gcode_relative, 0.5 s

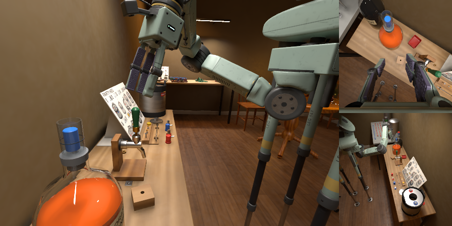R 708 74 353, 32 12 -94, 34 -94 0, 52. Base. Camera 737 431 403, -24 -93 -29, -97 24 3

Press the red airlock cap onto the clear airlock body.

M100 (base) 0.0 -9.9 0.0
